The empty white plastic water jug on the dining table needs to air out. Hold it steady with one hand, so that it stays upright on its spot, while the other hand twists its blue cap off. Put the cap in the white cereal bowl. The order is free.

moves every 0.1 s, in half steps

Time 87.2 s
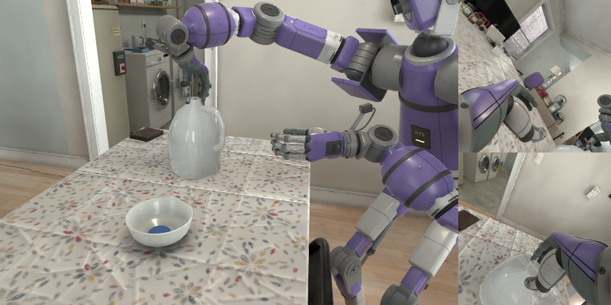C522 R474558502500600500551500586034t515522624i521571626m504570625r488564622e527504512 L534565438419505559559500581046t515484624i521423626m504423625r488423622e630591376

R500498500t501516496
R500494500t501514497i499490498
R497492505500492500500t501513498i500491498
R492492512500482500500t501512498
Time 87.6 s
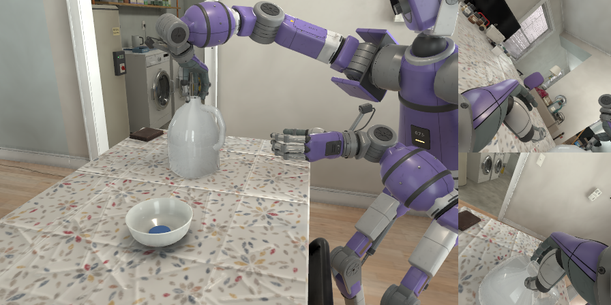C522 R474557502501600500547500588034t515521625i521570626m504570626r488564622e527503512 L534565438419505559559500581046t515484624i521423626m504423625r488423622e630591376

R486496522498466500500t501511498i500492498m500496499e505498532
R480498531498452500500t501511498e507506550
R473500541500440500500t501510498i499493498m500497499e510514561
R470500546500430500500e515520573
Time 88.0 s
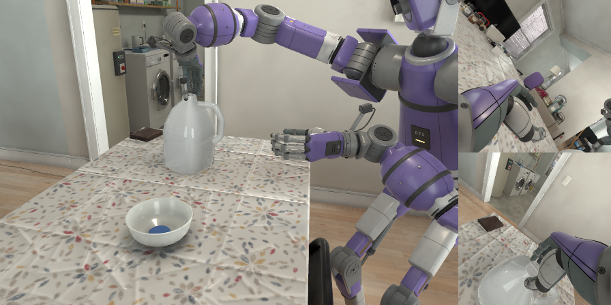C522 R469557510501600500511500599034t515521625i521570626m504570626r488564622e529504522 L534564438419505559559500581046t515484624i521423626m504423625r488423622e630591376

R468500548498426502500e521526583
R469500552498424502500t501512498e526534586
R469500552500422500500t501514497i499491498m500496498e531540583
R468500550500422500500e534546578
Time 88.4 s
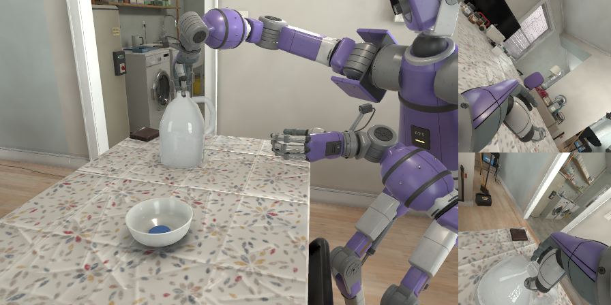C522 R462557520501600500456501590034t515521625i521570625m504570625r488564622e534511539 L534565438419505559559500581046t515484624i521423626m504423625r488423622e630591376

R468500550500422502500e537546574
R469500552500424502500t501515497m501496499e537542563
R470502550500426500500i500490498e536532551
R470502550500428500500t501516497m501495499e532526542
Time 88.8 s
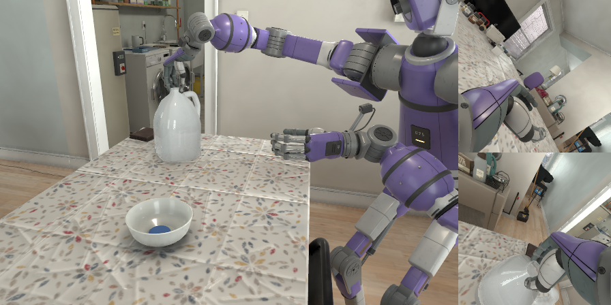C522 R456557531501600500415501553034t515521624i521570626m504570625r488564622e542520552 L534565438419505559559500581046t515484624i521423626m504423625r488423622e630591376

R475500543498438500500e525516529
R481500535498448500500t502515497
R487502524498464500500
R491506514500478500500t501513497
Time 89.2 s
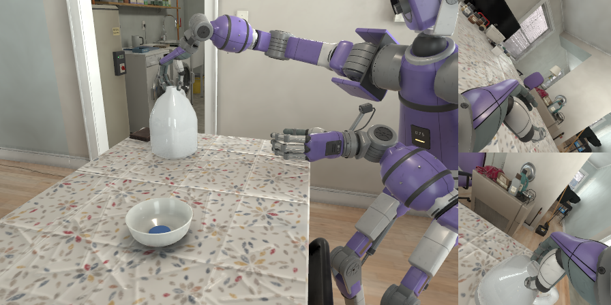C522 R452557538501600499402501522034t515522625i521571626m504570626r488564622e546522557 L534565438419505559559500581046t515484624i521423626m504423625r488423622e630591376

R495508505500490500500i499491498m500495498
R498508502
R502506500t501513497
Rt501515497i499491498
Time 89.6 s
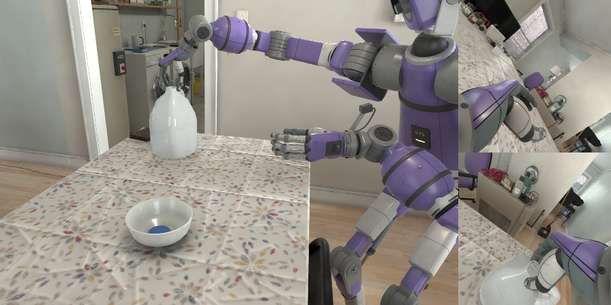C522 R451558538500600499402500519034t515521624i521570625m504570625r488564622e546523557 L534565438419505559559500581046t515484624i521423626m504423625r488423622e630591376

Rt501517497i499490498
Rt501518496i499489498
Rt501513497i500492498m500497499
R498502502t500504499i500497499m500499499
Rt500499500i500501500m500501500r500501500
R500500500t500499500r500502500
Rt500498500i500502500m500502500r500503500
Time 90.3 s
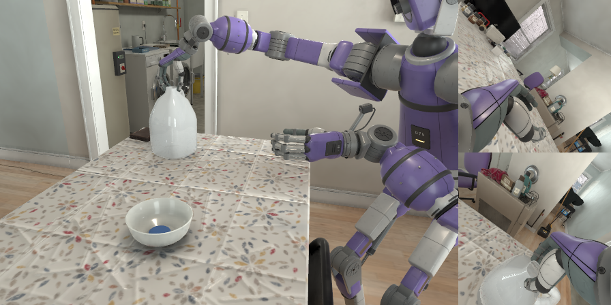C522 R451558538500600499402501519036t515520624i521571625m504571625r488564622e546523557 L534565438419505559559500581046t515484624i521423626m504423625r488423622e630591376

R500498500t500498500i500503500m500503500r500503500
R500492500t500495500i500507500m500506500r500507500
R500472500t500490500i500511500m500511500r500517500
R504452499i500511500m500511500r500516500
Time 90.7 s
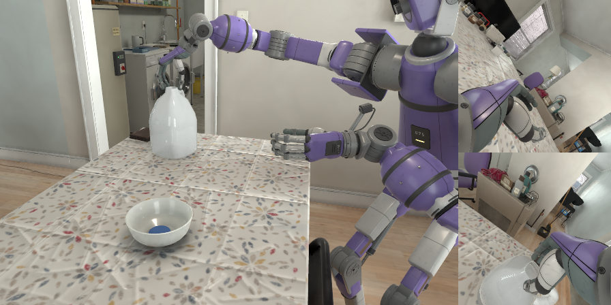C522 R452555538501600499402501519048t515515624i521578626m504577625r488573622e546522557 L534565438419505559559500581046t515484624i521423626m504423625r488423622e630591376

R511432495r500512499
R521418493r500506499
R535416490e500494500
R545426490e505500505
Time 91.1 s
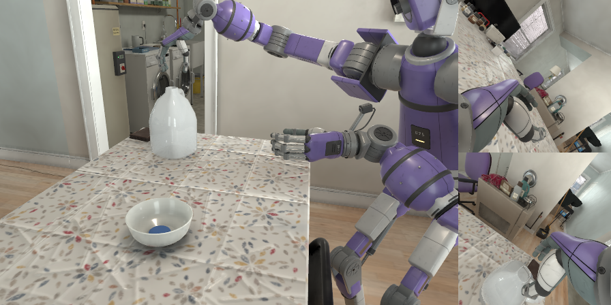C522 R456540537500600499402500519061t515508624i521585626m504585625r488586621e545520556 L534565438419505559559500581046t515484624i521423626m504423625r488423622e630591376

R549442491e510500510
R545458490e513502511
R531476493e506504507
R518490496e500504502
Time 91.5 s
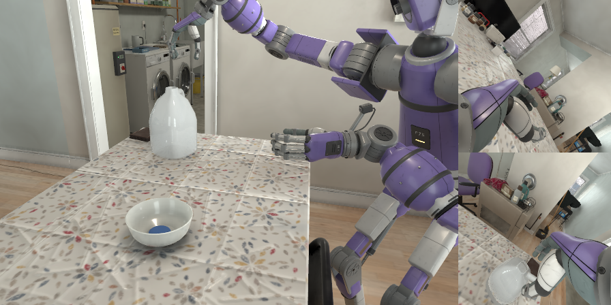C522 R465530535500600499402500519062t515508624i521585626m504585625r488586621e547520558 L534565438419505559559500581046t515484624i521423626m504423625r488423622e630591376

hold
hold
R500498500
hold
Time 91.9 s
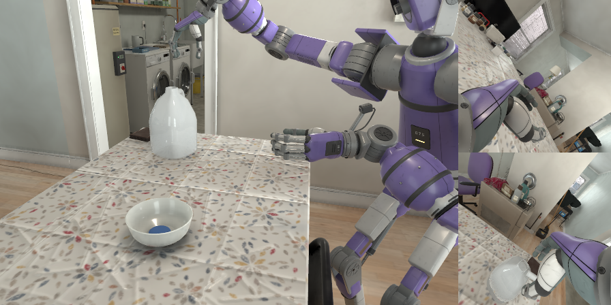C522 R466529535501600499402501519062t515508624i521585626m504585625r488586621e547520558 L534565438419505559559500581046t515484624i521423626m504423625r488423622e630591376

hold
hold
hold
hold
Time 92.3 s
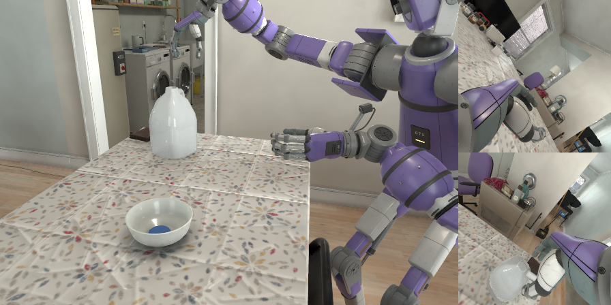C522 R466529535501600499402501519062t515508624i521585626m504585625r488586621e547520558 L534565438419505559559500581046t515484624i521423626m504423625r488423622e630591376

hold
hold
hold
hold
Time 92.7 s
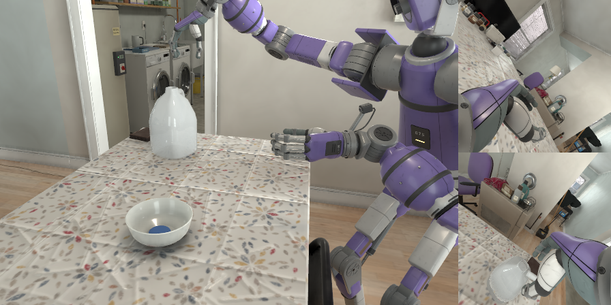C522 R466529535501600499402501519062t515508624i521585626m504585625r488586621e547520558 L534565438419505559559500581046t515484624i521423626m504423625r488423622e630591376

done
